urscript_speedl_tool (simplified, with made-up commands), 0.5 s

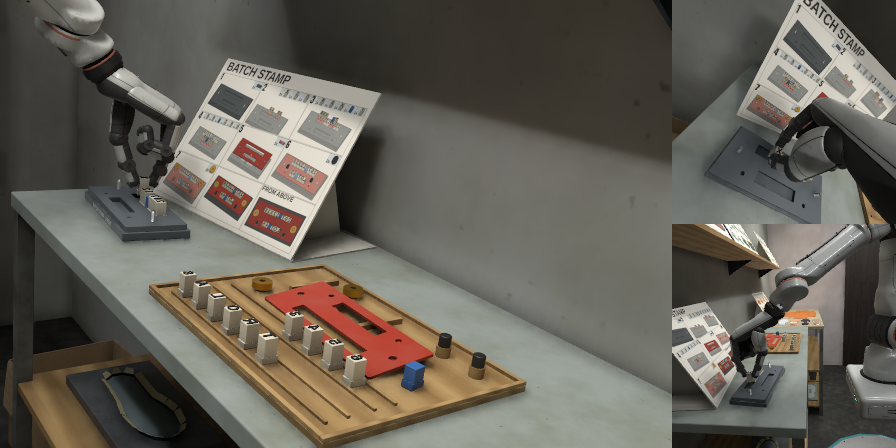R -294 322 1298, 1 100 0, 87 -1 50, 0, tips 30 50 177, 29 84 178, 7 58 91, -14 54 83, -30 53 77. Base. Camera 388, 3 27 96, 99 -12 0

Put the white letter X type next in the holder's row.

speedl(in_tool([-0.003, -0.001, 0.000, 0.00, 0.00, 0.00]), a=5)
rq_move(255)
set_thumb([0.000, 0.000, 0.000])
set_index([0.000, 0.000, 0.000])
set_middle([0.000, 0.000, 0.000])
set_ring([0.000, 0.000, 0.000])
set_little([0.000, 0.000, 0.000])
set_base([0.000, 0.000, 0.000])
